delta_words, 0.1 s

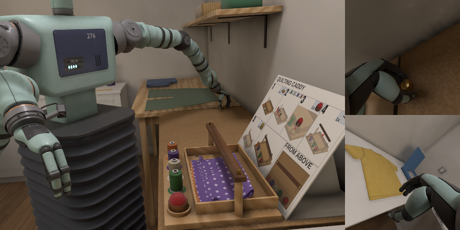R -206 229 394, 16 96 -20, 62 -26 -74, 45, tips 13 10 105, 18 68 105, 3 68 105. L 266 409 1470, 0 100 0, -84 0 -54, 32, tips 13 -17 104, 18 -62 105, 3 -62 105. Base. Camera 424, -2 29 96, 100 7 0

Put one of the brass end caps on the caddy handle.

R right 0t500500500m500500500 L right 0 tipaway 0 close 9t500495500i500503500m500503500 B500500500
